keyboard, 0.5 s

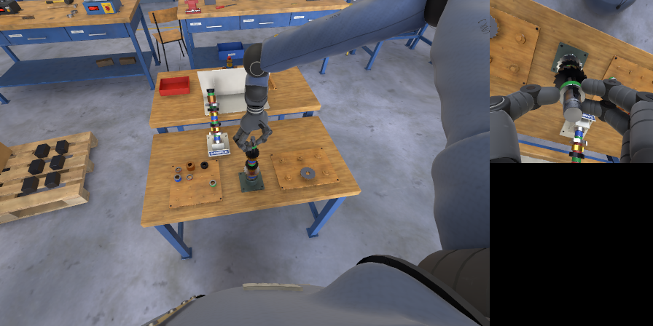R 31 655 594, -2 100 -3, -89 -3 -45, 26, tips 0 -26 158, 15 22 160, -15 23 160. Base. Head -11 52. Camera 930, 0 79 61, 100 0 0

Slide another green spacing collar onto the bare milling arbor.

> f33 x15
